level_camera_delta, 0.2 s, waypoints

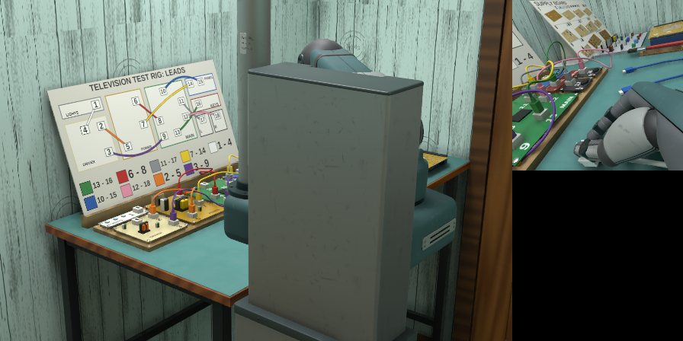R 29 684 1759, -68 55 49, 58 0 81, 1, tips 22 34 126, 16 57 127, 6 44 74. Base. Camera 698, 0 31 95, 100 0 0

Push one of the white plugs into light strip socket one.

R501477499500500499499t495521492i504481492m500500497 B500500499
